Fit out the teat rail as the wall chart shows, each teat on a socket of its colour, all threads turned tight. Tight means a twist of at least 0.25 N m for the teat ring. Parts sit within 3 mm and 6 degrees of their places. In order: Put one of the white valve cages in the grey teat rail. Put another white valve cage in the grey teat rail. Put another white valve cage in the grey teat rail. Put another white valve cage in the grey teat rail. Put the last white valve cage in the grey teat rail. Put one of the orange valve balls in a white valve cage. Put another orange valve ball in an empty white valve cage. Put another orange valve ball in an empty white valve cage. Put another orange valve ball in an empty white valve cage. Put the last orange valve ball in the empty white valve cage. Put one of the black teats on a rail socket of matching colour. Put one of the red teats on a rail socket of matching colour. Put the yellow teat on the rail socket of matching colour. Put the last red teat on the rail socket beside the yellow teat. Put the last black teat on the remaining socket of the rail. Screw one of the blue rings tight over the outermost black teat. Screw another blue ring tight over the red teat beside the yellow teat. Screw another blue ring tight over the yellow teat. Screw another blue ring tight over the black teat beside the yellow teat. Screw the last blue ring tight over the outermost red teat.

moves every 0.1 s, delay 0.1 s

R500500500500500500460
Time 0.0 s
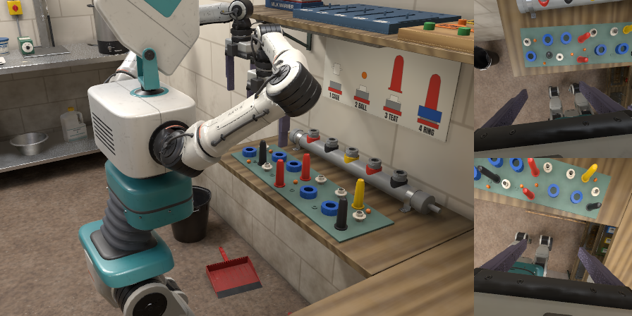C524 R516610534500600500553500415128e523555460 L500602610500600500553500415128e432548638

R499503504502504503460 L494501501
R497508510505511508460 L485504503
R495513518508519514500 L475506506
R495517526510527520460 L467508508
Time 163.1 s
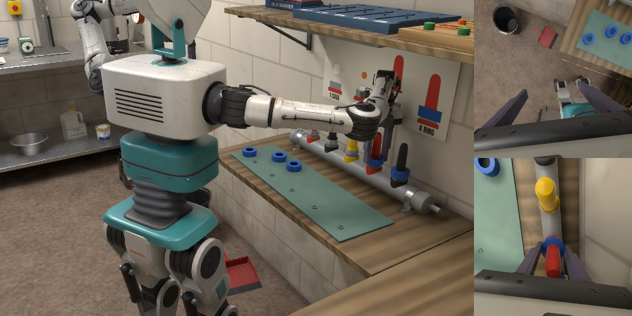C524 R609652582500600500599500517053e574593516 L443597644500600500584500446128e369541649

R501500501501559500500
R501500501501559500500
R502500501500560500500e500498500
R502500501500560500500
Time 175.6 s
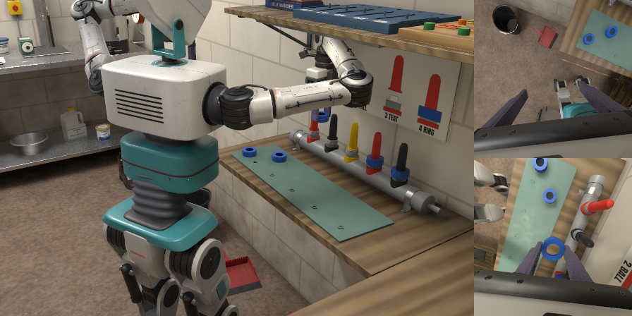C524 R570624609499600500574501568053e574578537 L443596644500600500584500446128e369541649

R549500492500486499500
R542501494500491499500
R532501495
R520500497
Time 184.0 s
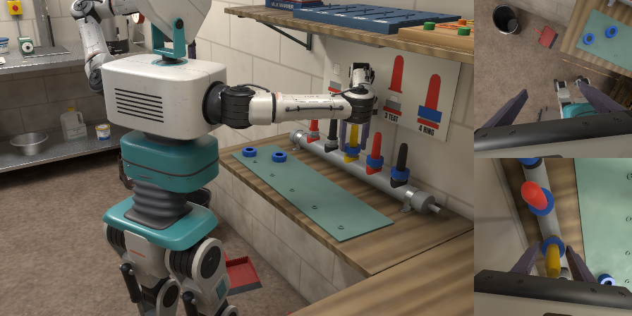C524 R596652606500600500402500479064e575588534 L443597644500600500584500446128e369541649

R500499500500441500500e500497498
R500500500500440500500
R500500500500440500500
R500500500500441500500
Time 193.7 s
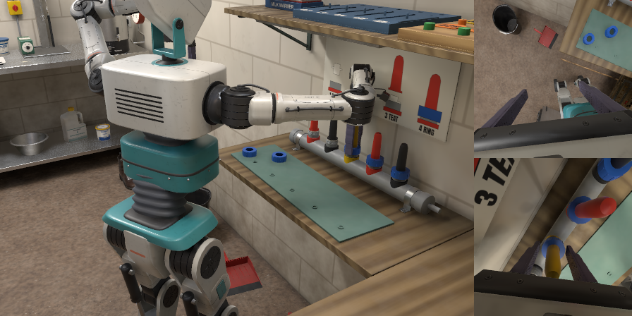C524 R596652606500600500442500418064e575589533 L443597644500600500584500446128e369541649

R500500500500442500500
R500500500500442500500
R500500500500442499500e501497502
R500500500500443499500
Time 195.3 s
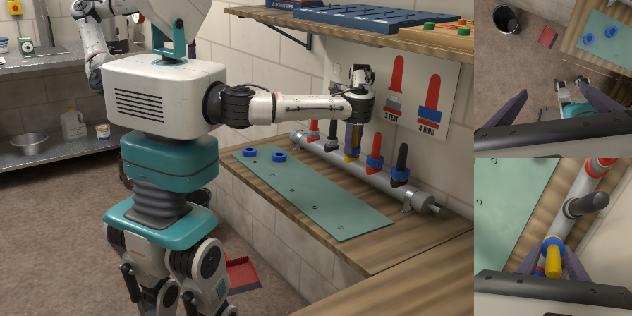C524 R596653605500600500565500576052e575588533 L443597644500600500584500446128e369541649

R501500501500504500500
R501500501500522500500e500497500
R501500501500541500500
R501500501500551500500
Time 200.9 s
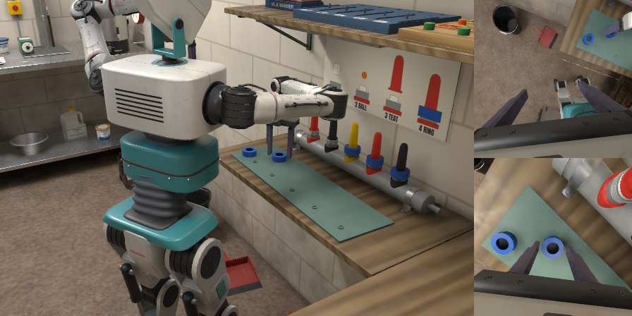C524 R535670632500600500588500453067e565596563 L443597644500600500584500446128e369541649

R500503501
R500500500
hold
hold
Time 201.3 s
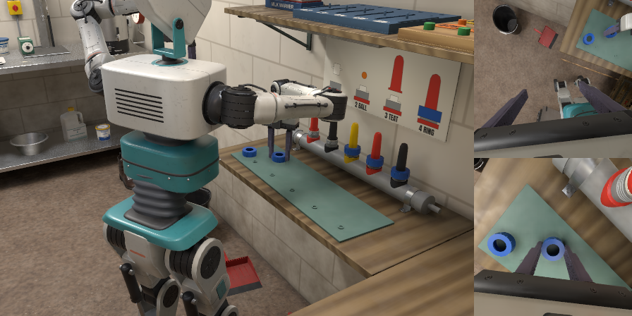C524 R535671632500600500588500453053e565598563 L443597644500600500584500446128e369541649

R500498500500499500500
R500489500500492500493
R501478500500483500504
R501466500500477500500
R502457499500474500500
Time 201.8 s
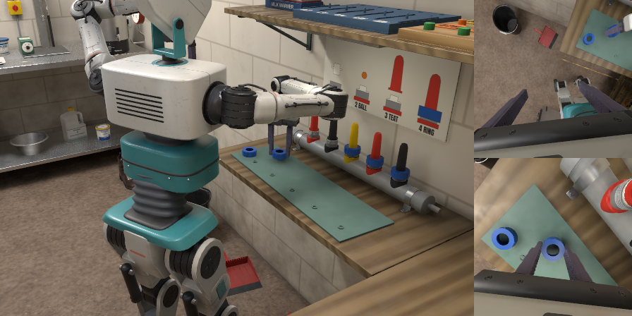C524 R536667632500600500594500465053e565595563 L443597644500600500584500446128e369541649

R504451499500472500500e502474500
R506451499500470500500e501472499
R509452499500469500500e500478500
R513453499499468500500e499480500
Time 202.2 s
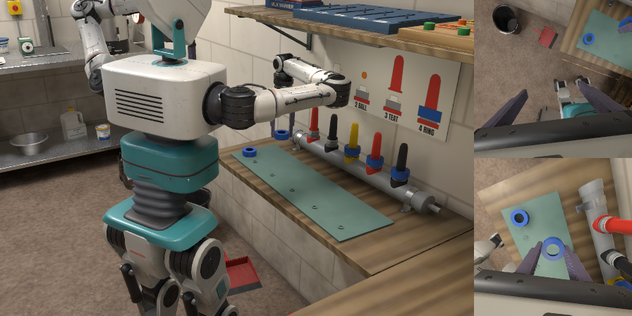C524 R537646632500600501600500507053e566585562 L443597644500600500584500446128e369541649

R520457498499468499500e500479496
R527462497500468499500e501483494
R535474496500469500500
R541487495500470500500
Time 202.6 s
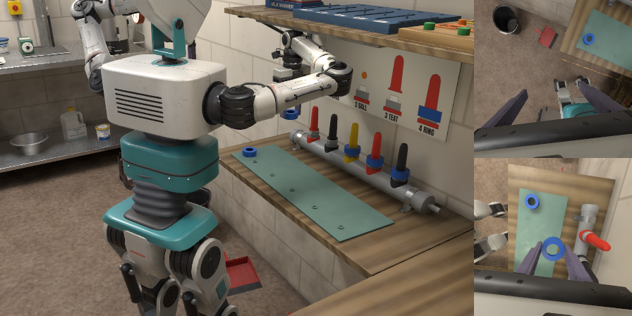C524 R546627631500600500585500553053e566577561 L443597644500600500584500446128e369541649

R546496495500472499500
R549499495501475499500
R548501495500482499500
R546501495500488499500
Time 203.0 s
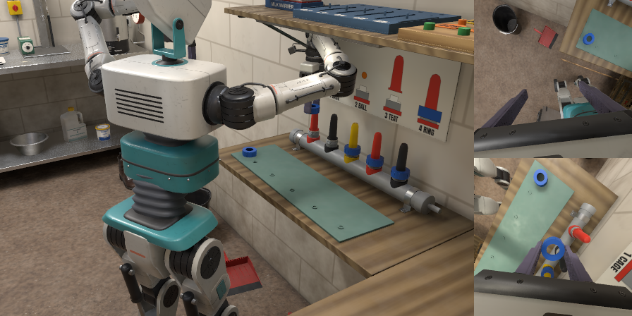C524 R565624629499600500556500583053e568577557 L443597644500600500584500446128e369541649

R537501496500493499500
R526500497
R513500499
hold
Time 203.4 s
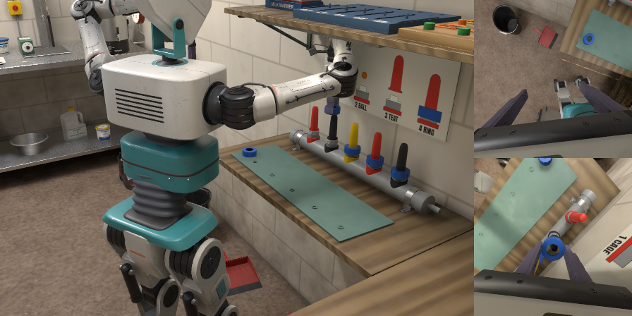C524 R582624628499600500546500589053e568577557 L443597644500600500584500446128e369541649

hold
hold
R499509500e501500496
R499520501
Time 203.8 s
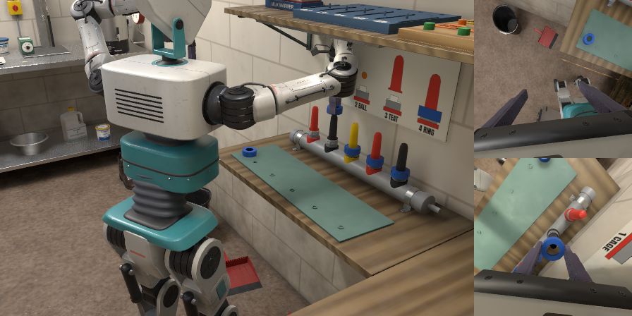C524 R583624628500600500546500589053e568576557 L443597644500600500584500446128e369541649

R500529501
R500535501
R500536500
R500533500
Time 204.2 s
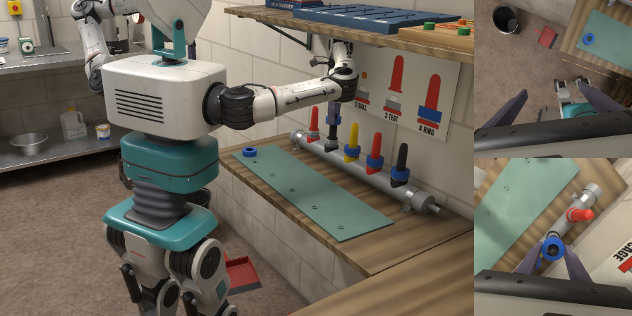C524 R582636628500600500546500589053e569581555 L443597644500600500584500446128e369541649

R500525500
R500518500
R500514500
R500511500
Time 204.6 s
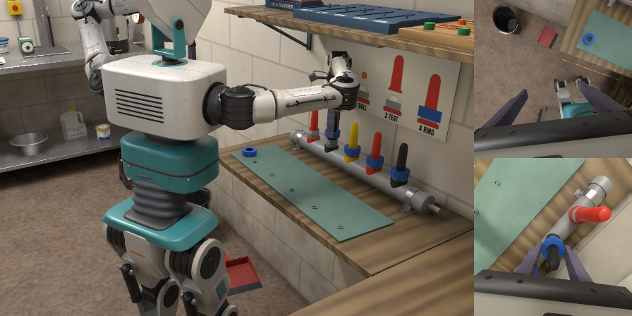C524 R582647628500600500546500589053e570586554 L443597644500600500584500446128e369541649

R500507500
hold
hold
R499500500500525500500
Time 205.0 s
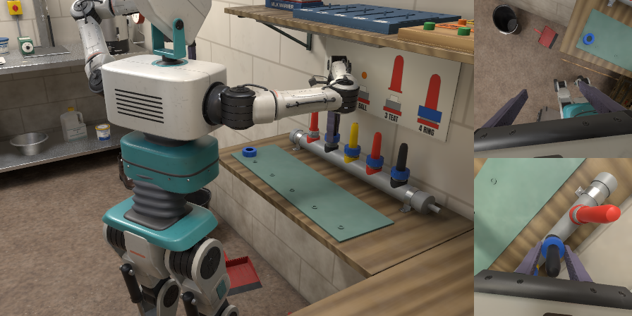C524 R583650628500600500546500589053e570588554 L443597644500600500584500446128e369541649

R499500500500550500500e500499499
R500500500500558500500
R500500500500559500500
R500500500500560500500e500499500
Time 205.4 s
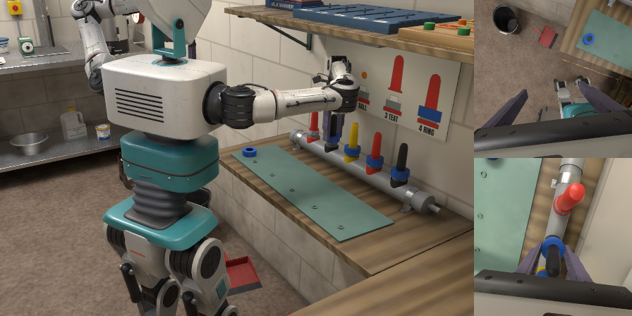C524 R583651628500600500588500548053e570588554 L443596644500600500584500446128e369541649

R500500500500559500500
R500500500501559500500
R500500500501559500500
R500500500500559501500e500498501
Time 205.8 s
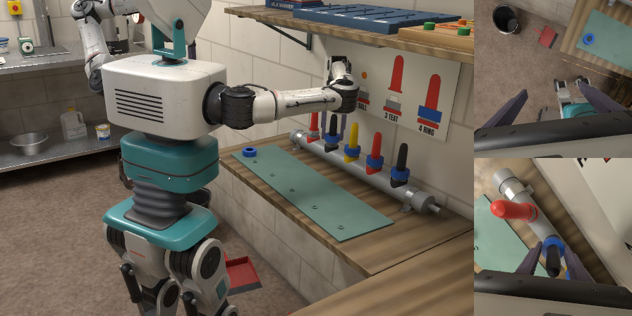C524 R583651628500600500592500461053e570588554 L443597644500600500584500446128e369541649

R500500500500560501500
R500500500500560500500
R500500500500559501500
R500500500501559501500
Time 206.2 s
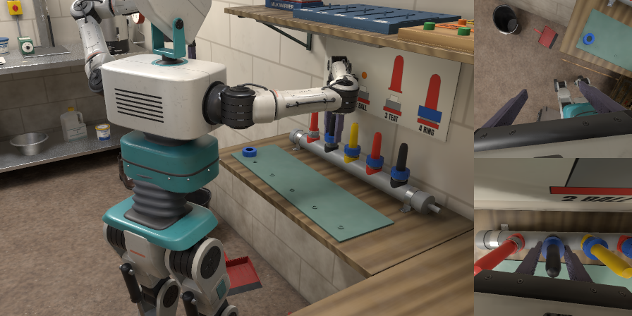C524 R583651628500600500527500404053e570589555 L443597644500600500584500446128e369541649

R500500500500559500500e500500498
R500500500500559500500
R500500500501559500500
R500500500500559500500e500501498
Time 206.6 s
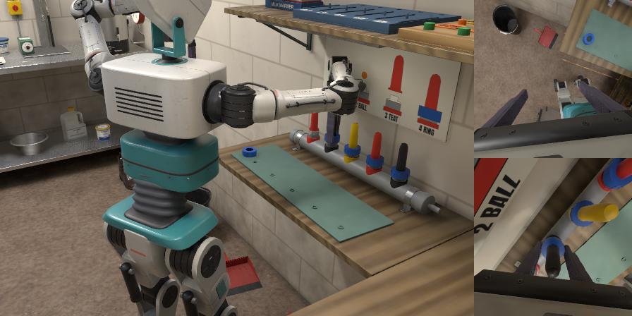C524 R583651628500600500442500418053e570589554 L443596644500600500584500446128e369541649

R500500500500556500511
R500500500500537500500
R500500500500511500500
R500500500500479500500
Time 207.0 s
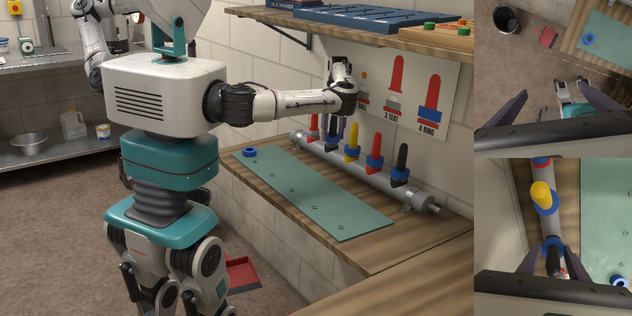C524 R583651628500600500403500477053e570590554 L443597644500600500584500446128e369540649

R500500500500454500500e501496500
R500500500500443500500
R500499499500441500500
R500499500500440500500
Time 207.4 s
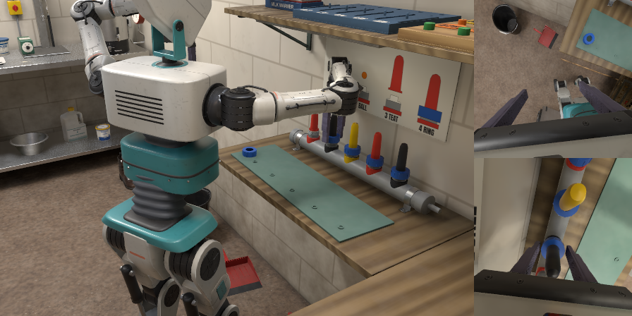C524 R583651628500600500427500432064e570589554 L443597644500600500584500446128e369542649

R500501500500440500500e500496501
R500500500500441500500
R500500500500441499500
R500501500500441499500
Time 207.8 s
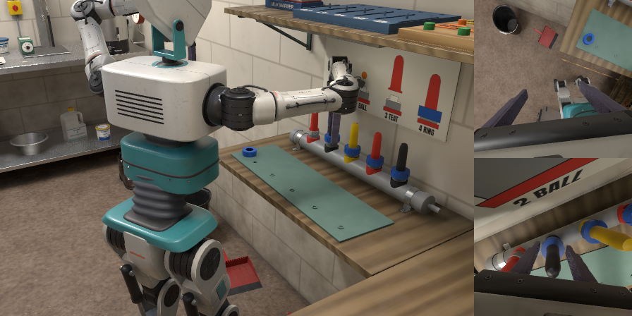C524 R583651628500600500508500400064e570588554 L443596644500600500584500446128e369542649

R500500500500441500500
R500500500500441500500e500498499
R500500500500441500500
R500500500500441500500
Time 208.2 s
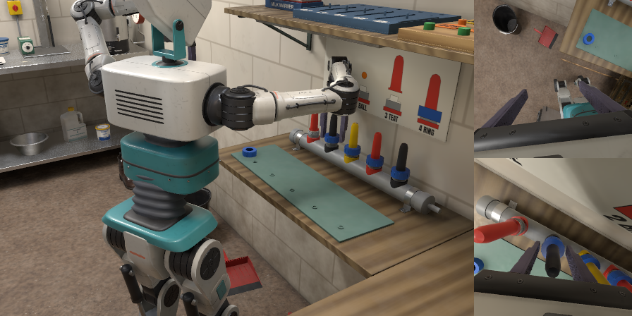C524 R583651628500600500583500444064e570589554 L443596644500600500584500446128e369541649

R500501500500441500500e500499500
R500500501500441499500
R500499501500441499500
R500500500500440500500e500499500
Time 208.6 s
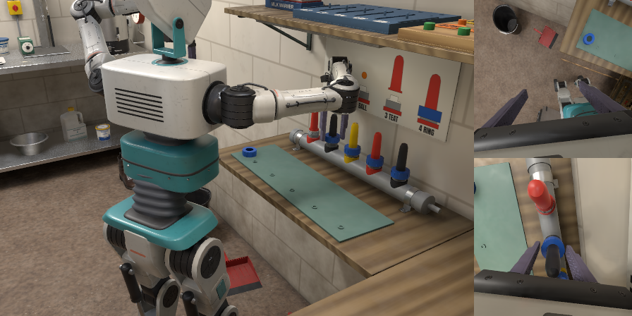C524 R583651628500600500598500519064e570588554 L443597644500600500584500446128e369541649

R500500500500444500482
R500500500500464500500
R500500500500489500500
R500500500500521500500
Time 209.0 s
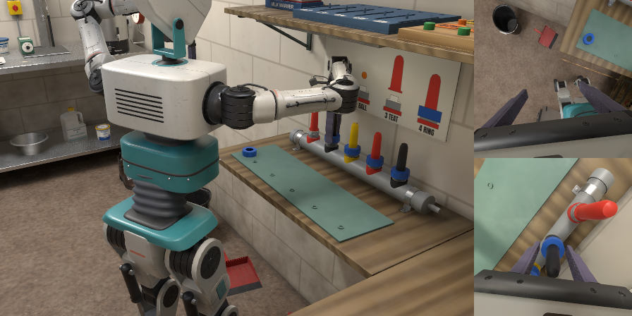C524 R583651628500600500549500587064e570588554 L443597644500600500584500446128e369541649

R500500500500547500500e500499498
R500500500500558500500
R500500500500559500500
R500500500500559500500e500500499
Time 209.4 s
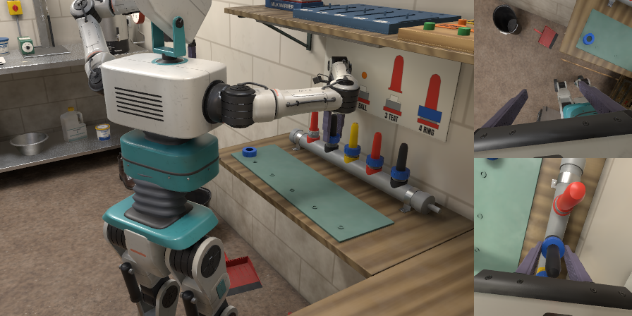C524 R583651628500600500588500548053e570588554 L443596644500600500584500446128e369540649

R500500500500559500500
R500500500500559500500
R500500500500560500500e500501499
R500500500500560500500
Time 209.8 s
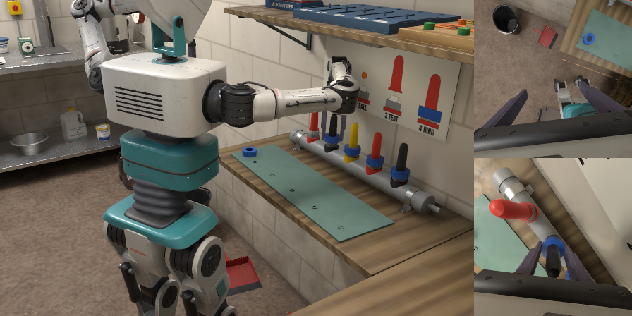C524 R583651628500600500596500472053e570589554 L443597644500600500584500446128e369540649

R500500500500559500500
R500500500500559500500e500500500
R500500500500559500500
R500500500500559500500
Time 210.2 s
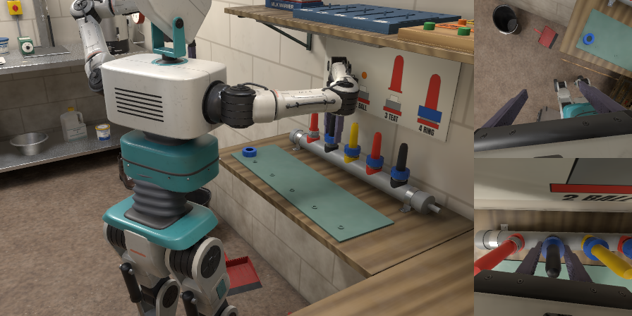C524 R583651628500600500527500404053e570589554 L443597644500600500584500446128e369541649

R500500500500560500500e500498499
R500500500500560500500
R500500500501559500500
R500500500501559500500
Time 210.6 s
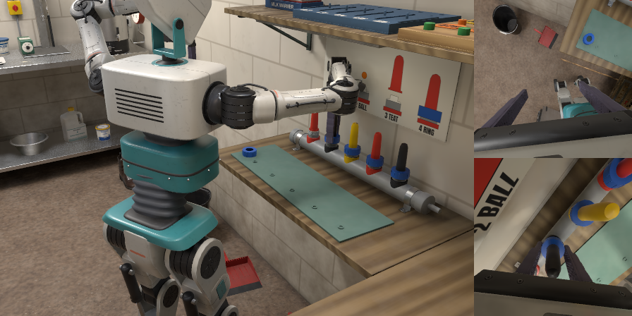C524 R583651628500600500442500419052e570589554 L443596644500600500584500446128e369541649

R500500500500556500511
R500500500500536500500e500499501
R500500500501511500500
R500500500501479500500
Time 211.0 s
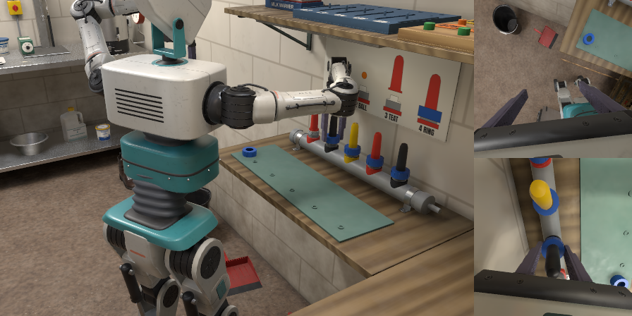C524 R583652628500600500402500480055e570590555 L443596644500600500584500446128e369541649

R500500500500453500500
R500500500500443500500
R500500500500441500500e500497500
R500500500500440500500
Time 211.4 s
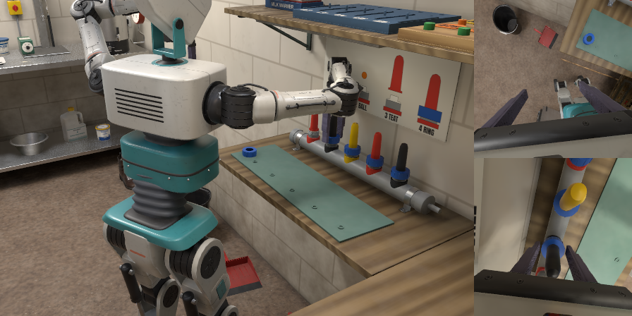C524 R583651628500600501427500432064e570590554 L443597644500600500584500446128e369541649

R500500500500441500500
R500501500500441499500
R500500500500441499500e501495500
R500500500500441500500
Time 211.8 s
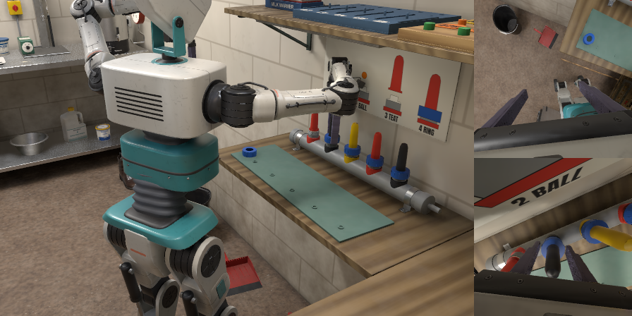C524 R583652628500600501508501400064e570590554 L443597644500600500584500446128e369541649

R500499500500441500500
R500499500500441500500
R500500500500441499500
R500500500500440499500e500498500
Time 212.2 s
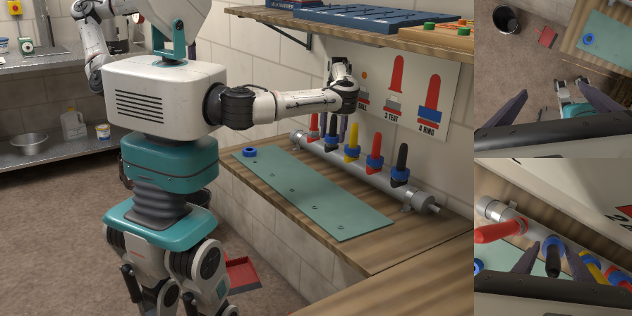C524 R583651628500600501583501444064e570589554 L443596644500600500584500446128e369542649

R500500500500440500500
R500500500500441500500
R500501500500441499500e501497501
R500500501500441499500
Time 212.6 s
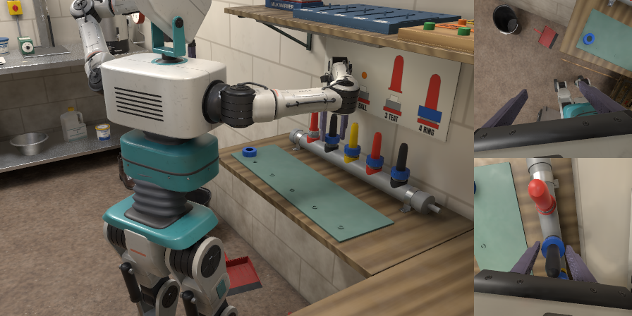C524 R583651628500600500595500530064e570589554 L443597644500600500584500446128e369541649

R500499500500445500483
R500499500500464500500
R500501499500485500500
R500501500500496500500
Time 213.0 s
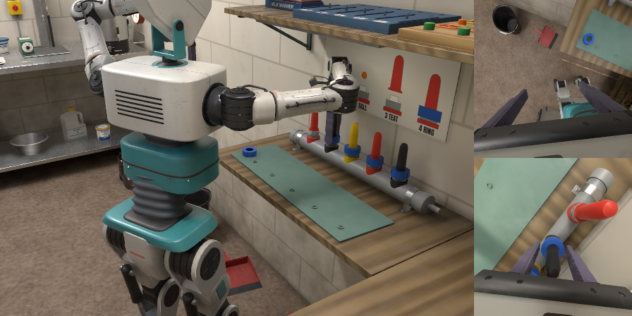C524 R583651628500600500549500587064e570588554 L443596644500600500584500446128e369542649

hold
hold
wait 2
R500500500500525500500
R500501500500550500500e500500499
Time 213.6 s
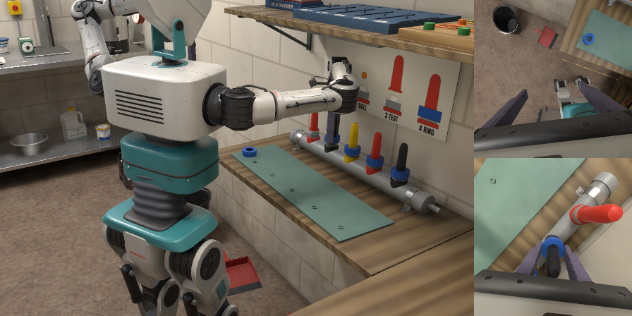C524 R583651628500600500546500589052e570588554 L443597644500600500584500446128e369542649

R500501500500558500500
R500501500500559500500
R500501500500560500500e500500501
R500501500500559500500
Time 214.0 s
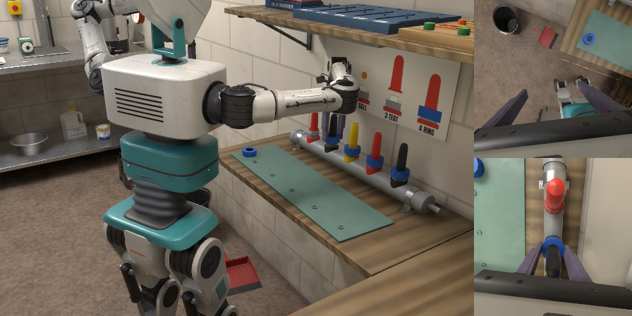C524 R583651628500600500596500527052e570589554 L443597644500600500584500446128e369541649

R500501500500559500500
R500501500500559501500e500500500
R500501500500559501500
R500501500500560500500
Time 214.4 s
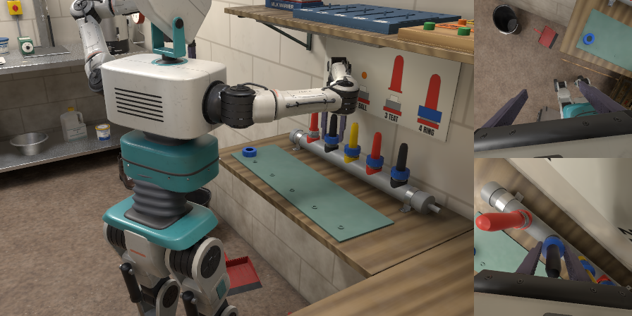C524 R583652628500600500582500442052e570589554 L443597644500600500584500446128e369541649

R500501500500560500500
R500500500500559500500e500499501
R500500500500559500500
R500500500501559500500
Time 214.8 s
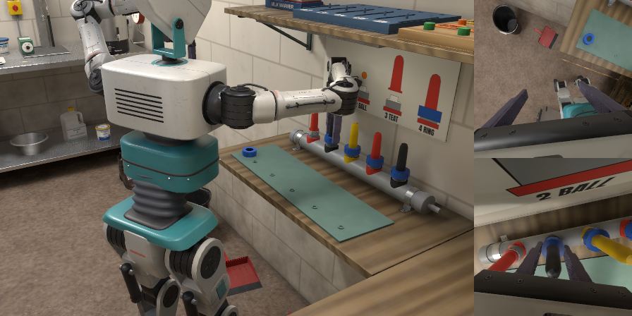C524 R583652628500600500505500400052e570589555 L443597644500600500584500446128e369541649

R500500500501559500500
R500500500500560500500e500499501
R500500500500560500500
R500500500501555500512
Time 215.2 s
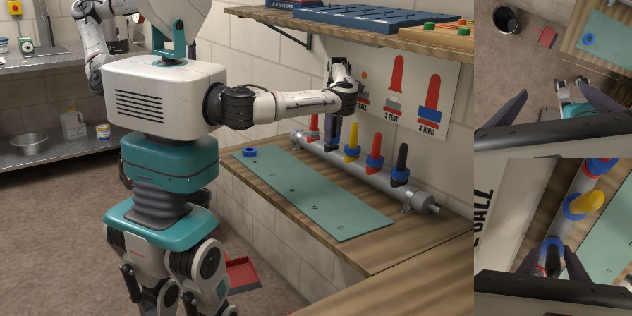C524 R583652628500600499425500434052e570590555 L443597644500600500584500446128e369542649

R500500500501536500500
R500500500500511500500
R500500500500479500500
R500500501500453500500e500496501
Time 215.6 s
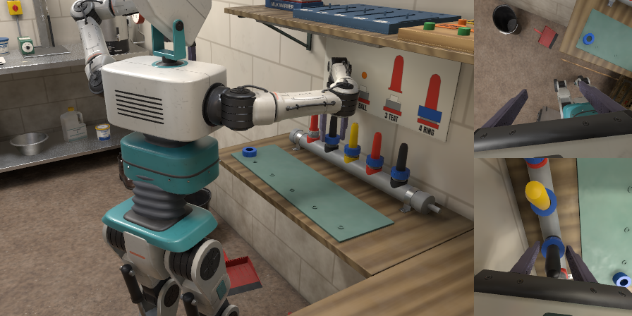C524 R583652628500600500402500482064e570590554 L443596644500600500584500446128e369542649

R500500500500443500500
R500500500500441500500
R500501500500440500500
R500500500500441500500e500497500
